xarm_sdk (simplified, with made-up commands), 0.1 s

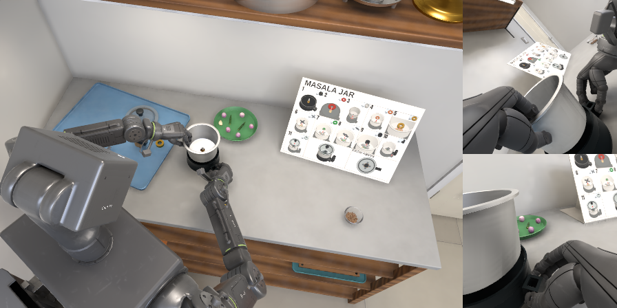R 525 131 24, 18 68 -71, 97 -25 0, 16, tips 12 23 104, 20 52 106, 5 52 105, -8 36 47, -18 35 43. L 499 244 111, 33 -23 -92, -75 53 -40, 0, tips 12 -32 105, 20 -43 106, 5 -45 105, -8 -36 47, -18 -35 43. Base. Camera 43 -269 1082, 45 31 -83, 62 -78 5
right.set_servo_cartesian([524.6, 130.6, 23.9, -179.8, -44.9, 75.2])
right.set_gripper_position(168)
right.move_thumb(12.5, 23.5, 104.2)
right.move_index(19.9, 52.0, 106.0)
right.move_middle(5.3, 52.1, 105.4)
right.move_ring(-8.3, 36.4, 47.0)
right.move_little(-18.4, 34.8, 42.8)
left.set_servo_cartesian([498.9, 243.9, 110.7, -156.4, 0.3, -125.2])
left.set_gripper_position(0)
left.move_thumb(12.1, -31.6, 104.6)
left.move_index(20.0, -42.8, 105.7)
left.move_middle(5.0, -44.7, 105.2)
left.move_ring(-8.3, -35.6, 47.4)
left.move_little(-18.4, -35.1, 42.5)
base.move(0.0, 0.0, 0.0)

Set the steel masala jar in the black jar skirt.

right.set_servo_cartesian([524.5, 130.5, 24.0, -179.8, -44.8, 75.2])
right.set_gripper_position(13)
right.move_thumb(13.7, 41.5, 98.3)
right.move_index(18.5, 42.9, 103.3)
right.move_middle(4.4, 43.4, 101.0)
right.move_ring(-8.3, 36.6, 46.7)
right.move_little(-18.1, 34.9, 42.9)
left.set_servo_cartesian([499.0, 243.8, 108.4, -156.4, 0.3, -125.2])
left.move_thumb(14.4, -45.0, 99.7)
left.move_index(18.4, -37.2, 103.0)
left.move_middle(4.5, -38.6, 101.7)
left.move_ring(-8.4, -34.9, 48.2)
left.move_little(-18.1, -35.2, 42.4)
